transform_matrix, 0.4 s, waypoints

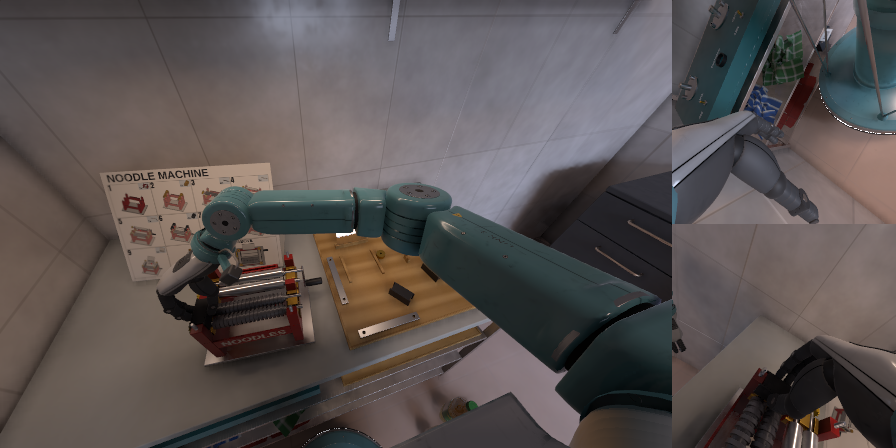R 412 165 948, -17 5 -98, 11 99 3, 24, tips 15 27 124, 21 66 125, 4 66 125. L 25 336 610, -38 27 -89, -88 21 43, 96, tips 15 12 123, 21 -106 124, 4 -106 125. Base. Head -17 43. Camera 150 -25 1359, 69 -22 -69, -30 -95 0
right matrix: -0.979 0.111 -0.172 0.412 0.103 0.993 0.053 0.165 0.177 0.034 -0.984 0.948; gripper: 0.024; thumb: 0.015 0.027 0.124; index: 0.021 0.066 0.125; middle: 0.004 0.066 0.125
left matrix: -0.300 -0.877 -0.377 0.025 -0.941 0.207 0.268 0.336 -0.157 0.435 -0.887 0.610; gripper: 0.096; thumb: 0.015 0.012 0.123; index: 0.021 -0.106 0.124; middle: 0.004 -0.106 0.125
base: 0.000 0.000 0.000
head: -0.302 0.759

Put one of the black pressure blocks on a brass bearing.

right matrix: -0.979 0.110 -0.172 0.412 0.103 0.993 0.052 0.165 0.177 0.033 -0.984 0.947; gripper: 0.032; thumb: 0.014 0.022 0.124; index: 0.021 0.071 0.125; middle: 0.004 0.071 0.125
left matrix: -0.300 -0.876 -0.377 0.025 -0.941 0.207 0.268 0.336 -0.157 0.435 -0.887 0.610
